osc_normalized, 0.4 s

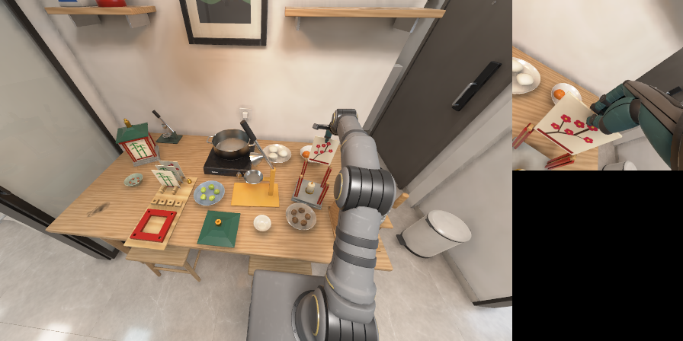R 680 -86 335, 14 2 -99, 94 -33 12, 0, tips 13 35 104, 20 43 106, 5 44 105. Base. Head 6 46. Camera 20 167 788, 69 7 -72, 10 -100 0

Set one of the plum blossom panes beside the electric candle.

[0.000, 0.003, -0.104, 0.000, 0.000, 0.000, 1.00, 0.000, 0.000, 0.000, 0.000, 0.000, 0.000, 0.000, 0.000, 0.000, 0.000, 0.000, 0.000, 0.000, 0.000]
